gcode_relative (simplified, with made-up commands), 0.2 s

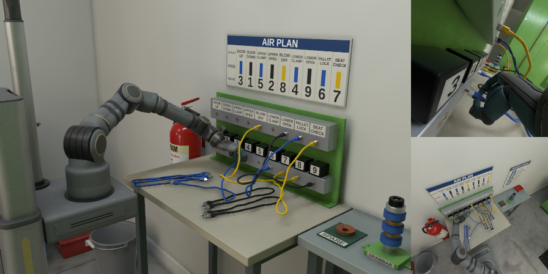R 630 -75 908, 41 -29 -87, -5 -96 29, 2, tips 15 28 89, 16 47 91, 6 38 53. Base. Camera -341 -1123 1426, 58 77 -28, 80 -60 0

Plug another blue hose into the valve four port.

G91 G1 X1.2 Y-0.1 Z1.4 A-0.2 B-2.9 C0.0 S0.0
M100 (thumb) 0.0 2.1 -2.0
M100 (index) 0.5 -1.5 -2.5
